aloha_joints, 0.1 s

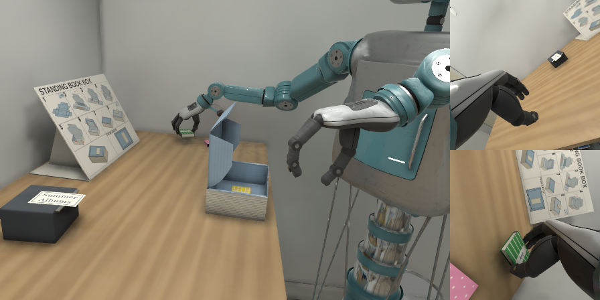R joints -2 54 30 66 50 -49 -38, 361 -755 53, -5 -40 -91, 99 -13 0, 50, tips 16 12 124, 21 78 125, 4 77 125. L joints 64 48 -53 117 43 -66 40, 546 161 255, 29 -12 -95, -88 34 -31, 42, tips 15 -18 124, 21 -76 125, 4 -75 126. Torso joints 366. Base. Camera 912 503 439, -49 -81 -32, -87 49 8
[1.111, 0.831, -0.917, 2.042, 0.743, -1.160, 0.698, 0.44, 0.015, -0.018, 0.124, 0.021, -0.076, 0.125, 0.004, -0.075, 0.126, -0.036, 0.937, 0.527, 1.153, 0.870, -0.851, -0.664, 0.52, 0.016, 0.012, 0.124, 0.021, 0.078, 0.125, 0.004, 0.077, 0.125, 0.366, 0.000, 0.000, 0.000]

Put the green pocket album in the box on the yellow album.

[1.110, 0.833, -0.916, 2.044, 0.744, -1.159, 0.698, 0.44, 0.015, -0.018, 0.124, 0.021, -0.076, 0.125, 0.004, -0.075, 0.126, -0.102, 0.910, 0.573, 1.271, 0.861, -0.896, -0.604, 0.37, 0.016, 0.029, 0.122, 0.021, 0.067, 0.123, 0.004, 0.071, 0.124, 0.366, 0.000, 0.000, 0.000]
